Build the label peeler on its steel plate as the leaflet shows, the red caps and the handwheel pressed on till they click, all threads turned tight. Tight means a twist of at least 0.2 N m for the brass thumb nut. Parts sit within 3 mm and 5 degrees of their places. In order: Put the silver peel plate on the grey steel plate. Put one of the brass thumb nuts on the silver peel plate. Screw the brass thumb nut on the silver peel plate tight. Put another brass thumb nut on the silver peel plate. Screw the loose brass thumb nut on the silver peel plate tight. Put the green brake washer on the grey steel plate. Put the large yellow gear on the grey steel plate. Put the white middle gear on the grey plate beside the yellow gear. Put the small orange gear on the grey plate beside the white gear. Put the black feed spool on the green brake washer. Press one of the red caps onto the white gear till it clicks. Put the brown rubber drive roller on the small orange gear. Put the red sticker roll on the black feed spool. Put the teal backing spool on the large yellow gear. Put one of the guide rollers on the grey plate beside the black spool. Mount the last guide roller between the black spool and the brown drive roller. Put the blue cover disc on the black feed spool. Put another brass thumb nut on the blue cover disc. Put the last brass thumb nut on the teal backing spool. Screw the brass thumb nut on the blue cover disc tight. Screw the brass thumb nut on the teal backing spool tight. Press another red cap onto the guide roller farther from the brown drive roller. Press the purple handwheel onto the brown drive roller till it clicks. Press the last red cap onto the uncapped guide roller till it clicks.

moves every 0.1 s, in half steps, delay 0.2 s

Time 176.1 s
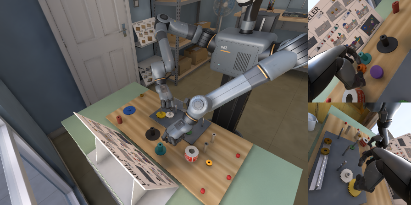C539 R508639412500600497527497404016t517524608i526569609m506544570r487540564e508557517 L514646361500600500593500536012t517474608i526435609m506455563r486458556e615554376

R415476481502520500500m500500501 L509482578502538500500
R423478481502518500500e498500472 L511484578502538500500
R443484485502514500500 L511482580502538500500
R463488492500508500500 L513484577500536498500
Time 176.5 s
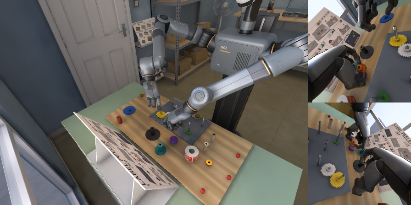C539 R491632408501600499513499401028t517515608i527577609m506543574r487540566e508558514 L516643378500600500600501508012t517474608i526435609m506455563r486458556e619551375

R484494497500504502500 L513482577500536498500e502494502
R496498500500502502500 L511482580500538500500e502502496
R500500500 L511482578500538500500e502512492
L510484572502536500500e497520490
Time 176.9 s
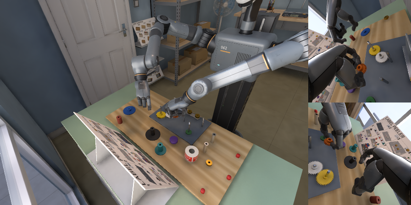C539 R482630406501600500506500400028t517516608i527577609m506544574r487540566e508558510 L518639395500600500598500480012t517474608i526435609m506455563r486458556e619548376

L508490560502534498500e497524490
L505494544500528500500
L504504530500516500500
L505512522
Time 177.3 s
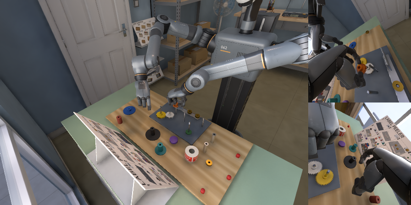C539 R482630406501600500506500400028t517516608i527577609m506544574r487540566e508557510 L520635410500600500589500455012t517474608i526435609m506455563r486458556e619552375

L503510512
hold
L500500500
hold
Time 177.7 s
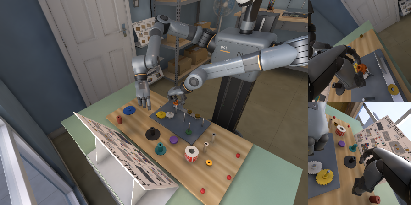C539 R482630406501600500506500400028t517516608i527577609m506544574r487540566e508558510 L521637415500600500586500448012t517474608i526435609m506455563r486458556e618553375

hold
L502502498500492500500
L502504498500482500500
L502504500500480500500
L502504500500484500500
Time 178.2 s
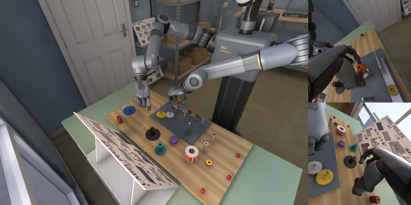C539 R482630406501600500506500400028t517516608i527577609m506544574r487540566e508558510 L521637414500600500588500452012t517474608i526435609m506455563r486458556e618552375

Le495482514
L500502498
L500506500
L500512500
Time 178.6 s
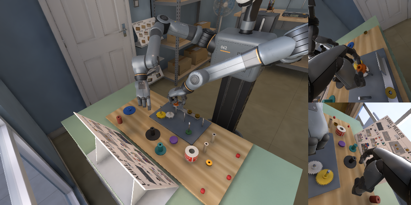C539 R482630406501600500506499400028t517516608i527577609m506544574r487540566e508558510 L521638414500600500592500461012t517474608i526435609m506455563r486458556e617546379

L500518500
L500522500
L500526500
L500528500
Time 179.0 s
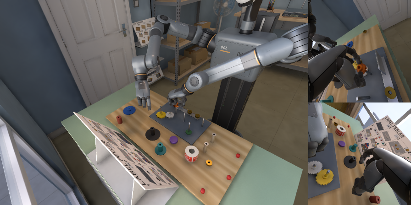C539 R482630406501600500506500400028t517516608i527577609m506544574r487540566e508558510 L521641414500600500592500460012t517474608i526435609m506455563r486458556e616547379

L502534500t500496499e486512503
L500540500e486520499
L500544500e489532491
L500542500
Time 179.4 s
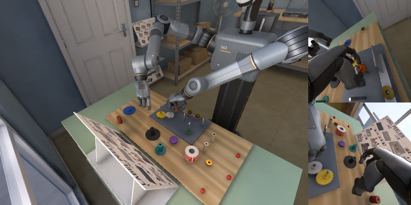C539 R482630406501600500506500400028t517516608i527577609m506544574r487540566e508558510 L521648414500600500592500460012t517474608i526435609m506455563r486458556e613549380

L502534498
L500522498
L500510500
hold
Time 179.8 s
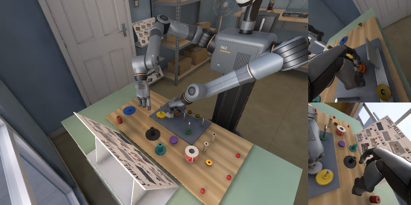C539 R482630406501600500506500400028t517516608i527577609m506544574r487540566e508558510 L521656414500600500592500460012t517474608i526435609m506455563r486458556e611557378

hold
hold
Rt500500501i500501502m500500501
Rt500496507i500507509m500501512
Rt500487514i501518515m500515535
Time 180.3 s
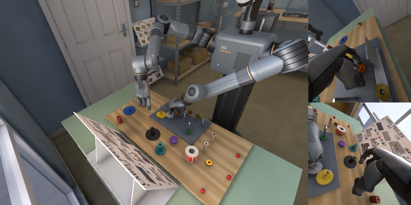C539 R482630406501600500506499400028t517516608i527577609m506544574r487540566e508558510 L521657415500600500592500460012t517474608i526435609m506455563r486458556e611558377

Rt500476513i502523512m500537546
Rt500476507i502518506m500558537
Rm500546517
Ri500505499m500528502
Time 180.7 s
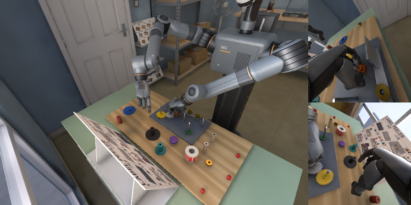C539 R482630406501600500506499400055t517504621i528595624m506555608r487540566e508558510 L521657415500600500592500460012t517474608i526435609m506455563r486458556e611559377

Rm500513499
hold
Rt500509502i500497501m500495501 Li500504498
R502504494t500514502i499492501m500487500 Lt500499500i500501500
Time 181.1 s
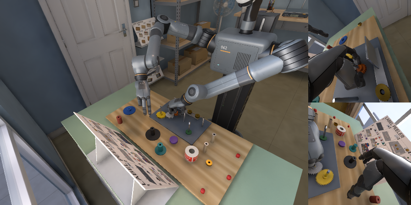C539 R482630406501600500506499400096t517488622i529605624m506603624r487540566e508558510 L521657415500600500592500460012t517474608i526435609m506455563r486458556e611559377

R503506486t500517501i499489500m500488500 L500502498500502500500t500501500i500499500
R505508482t500512500i499490499m500489499
R505510482t500510500m500488500
R505510482t500512500i499494499m500488500 Lt500499500
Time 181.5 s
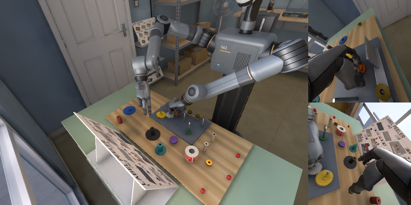C539 R483630404501600500506500400079t517500624i528596626m506595625r487540566e507558509 L521657414500600500592500460012t517474608i526435609m506455563r486458556e611558377

R505510480i499490500m500488500 L500496500t500499500
R503510480t500511500i499487500m500488500 L500474500
R505510482t500503500i499488500m500495500 L500448500502498500500i500499500m500500501r500500501e509452515
R505508484t500502500i500495500m500495500 L502422494m500501505r500501505e525450509
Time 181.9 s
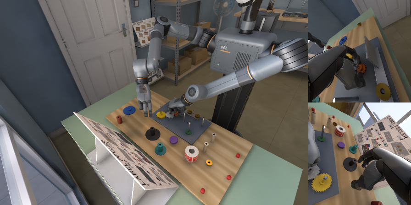C539 R484632400501600500506500400054t517514624i527587625m506581624r487540566e507559505 L521657414500600500591500460013t517474608i526434609m506455563r486458556e611558377

R505508484t500502500i500495500 L507412484500498498500t500502500i500497500m500500506r500503506
R505508482t500503500 L516430459500494498500t501508500i501492500m500500506r500502507
R507508480t500507499i500496500m500497499r500500499 L524456432500490500500t500511501i501490500m500500506r500501505
R507510480t500501500i500499500m500499500r500500501 L531478410500490500500m500500505r500500504
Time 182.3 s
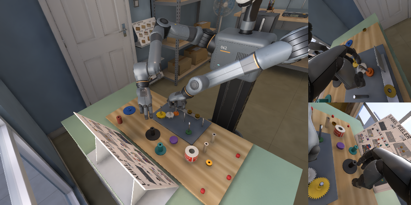C539 R485635397501600500506500400041t517518624i526576625m506574624r487540566e507560501 L521642412499600501592501461013t517474608i526433609m506456567r487459560e616548378

R505510480t500507499i500497500m500497500r500500499 L534486398500488498500t500504500m500500504e560512466
R505510482t500498500i500500501m500501501r500500501 L536490396500488498500e556512471
R505508484i500501500 L534490398500488500500r500500501e555514475
R505508484i500501500 L534490396500488500500
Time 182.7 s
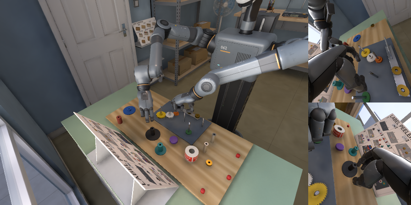C539 R486637392501600500506500400033t517522623i526573625m506572624r487540567e507561497 L528635394500600501595501468028t517484609i527424609m506456574r487460566e629548371

R505510482 L534490396498488498500
R505510480 L534492396498486498500
R505510482 L534490398500486500500e537514490
R505510484e505502480 L534490400500488500500e531514490
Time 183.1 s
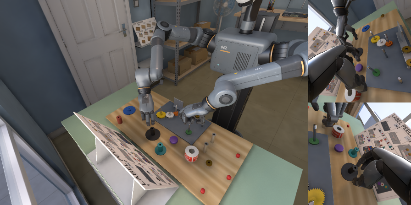C539 R487639388501600500506500400036t517521623i526573625m506573625r487540567e507563493 L535633372500600501597500477028t517484608i527423609m506456574r487460567e641552366

R505508484 L532490406500490500500e525518490
R505508482 L524494426500492498500e516512495
R503508484 L515496453500494498500
R502504492 L507498480
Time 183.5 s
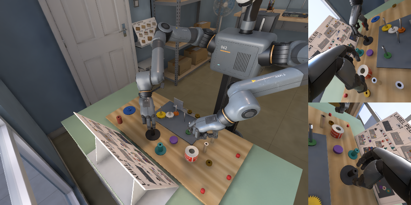C539 R488641384501600500506500400036t517521623i526573625m506573625r487540567e508564489 L543631350499600501599501486028t517484608i527423609m506456574r487460567e649556364

hold
hold
L500498500
hold
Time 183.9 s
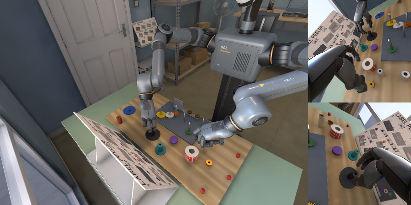C539 R488642382501600500506500400036t517521623i526573625m506573625r487540567e509565487 L545631344500600501599500489028t517484608i527423609m506456574r487460567e650557363

Lt500502503i500497505m500500505
Lt500509511i501487513m500495523
Lt500519514i502477514m500472543
Lt500525510i502475508m500448543
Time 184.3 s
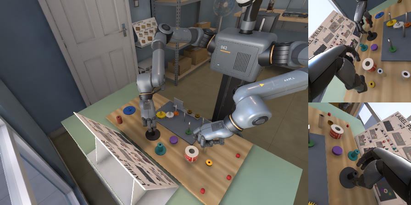C539 R488642382501600500506500400036t517521623i526573625m506573625r487540567e509565487 L545631344500600501599500489028t517484609i527423610m506456575r487460567e649557363

Li501485502m500447527
Lm500461508
Lt500504500i500499500m500481501
Lt500502500
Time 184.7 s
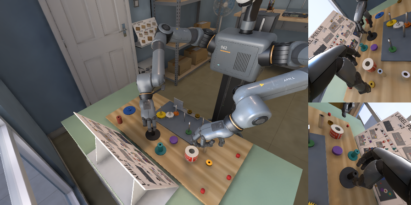C539 R488642382501600500506500400036t517521623i526573625m506573625r487540567e509565487 L545631344500600501599500489088t517508623i529395624m506412624r487460567e649557363

Lm500497500
R500508500 L500502498500498502500t500489502i499505501m500507500
R500524500 L498504492500494502500i499511501m500512500
R502534500t500506500i499494500m500494500 L497508486500490500500t500489501i499511501
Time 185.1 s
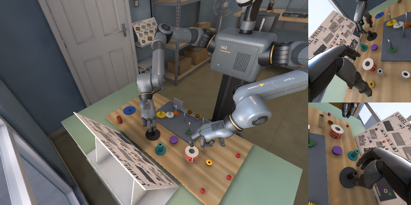C539 R488642382501600500506500400036t517521623i526573625m506573625r487540567e509565487 L545631344500600501599500489096t517512622i529395624m506393625r487460567e649557363

R502532500t500511500i499489500m500488500 L495510482500488500500t500490500i499509499m500511500
R500522502t500511500i499488500 L495512482500488500500t500490500i499507499m500511500
Rt500506501i499494500m500494500 L495510482498488500500t500490500i499509500m500512500
R500502500t500499500i500499500m500499499 L495508482498486500500t500488500i499511500m500512500
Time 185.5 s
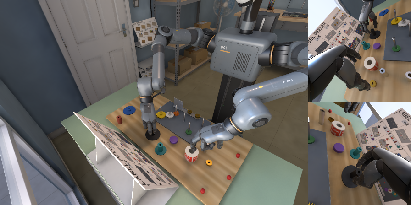C539 R489648382501600500506500400026t517525623i525568625m506568625r487540567e508568486 L544632341500600501600500495076t517499624i528408625m506406625r487460567e649557363

Rt501513495i499493497m500492496r500500498 L497510480500486500500t500490500i499511500m500512500
Rt503527489i499486495m500486493r500500497 L495512480500488500500t500491500i499510500m500513500
Rt504530487i499485494m500485493 L495512482500488500500t500491500i499512500m500508500
Rt504531487i499485494m500485493r500500497 L495510482500488500500t500491500i499506500m500506500
